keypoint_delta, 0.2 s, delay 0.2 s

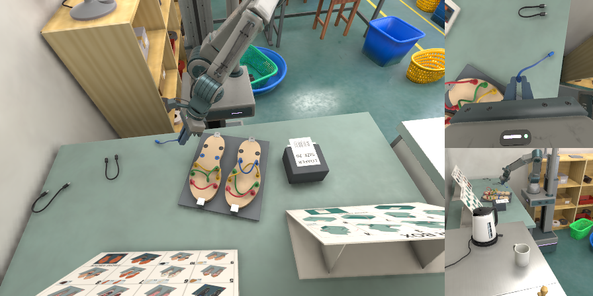R -193 614 468, -53 82 -22, -37 1 93, 10. Camera 1516, -6 82 57, 100 8 0

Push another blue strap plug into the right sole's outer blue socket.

R563533494485484490490484470
